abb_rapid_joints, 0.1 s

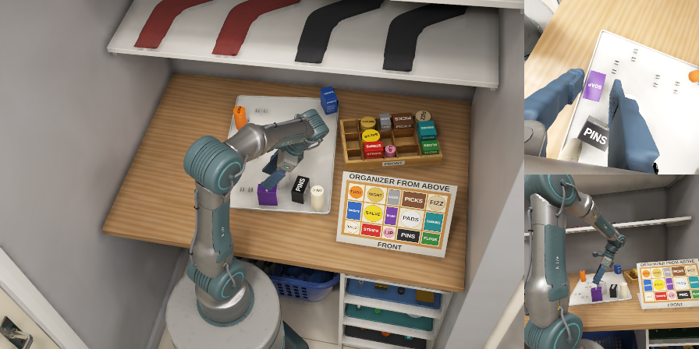R joints 26 5 117 27 79 43, 381 -46 120, -10 53 -84, 98 19 1, 43. Torso joints 12. Base. Camera -626 -467 1526, 56 25 -79, 29 -95 -9
MoveAbsJ [25.5,5.2,117.5,26.7,79.1,43.2], vmax, fine, tool0;
g_MoveTo 43.3;
Set_torso [12.0];
Set_base [0.0,0.0,0.0];

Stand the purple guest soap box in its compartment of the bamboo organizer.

MoveAbsJ [26.6,6.1,119.1,28.8,80.6,41.1], vmax, fine, tool0;
Set_base [0.2,0.0,0.0];
